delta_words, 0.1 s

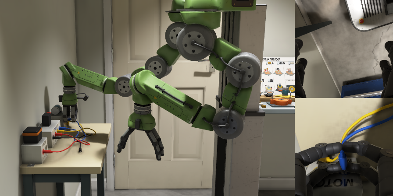R -374 514 1733, 0 100 0, 3 0 -100, 0, tips 18 -8 131, 18 5 131, -18 10 130, -18 -11 130. L -22 473 1236, -4 100 9, 95 7 -31, 126, tips 18 74 147, 18 -74 147, -18 -74 147, -18 74 147. Base. Camera 550, 0 22 98, 100 -1 0

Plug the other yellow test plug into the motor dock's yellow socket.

R right 7 up 2 near 1 tipaway 0t500523479i500467467m500468471r500532472 L left 1 down 1 B500500500
